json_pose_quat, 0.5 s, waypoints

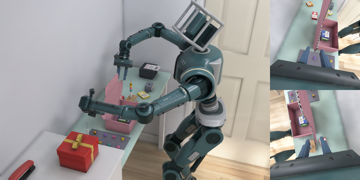R 492 -111 212, 9 41 -91, 98 -22 0, 34. L 566 216 171, -16 -67 -73, -97 23 1, 34. Base. Camera 203 1651 1222, 10 -85 -53, -99 -11 0
{"right": {"position": [0.492, -0.111, 0.212], "rotation": [0.135, -0.764, -0.609, -0.166], "gripper": 0.034}, "left": {"position": [0.566, 0.216, 0.171], "rotation": [0.292, 0.579, -0.727, 0.227], "gripper": 0.034}, "base": [0.000, 0.000, 0.000]}

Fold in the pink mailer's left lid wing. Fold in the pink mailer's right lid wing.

{"right": {"position": [0.495, -0.095, 0.182]}, "left": {"position": [0.560, 0.197, 0.150], "rotation": [0.293, 0.579, -0.727, 0.227]}}
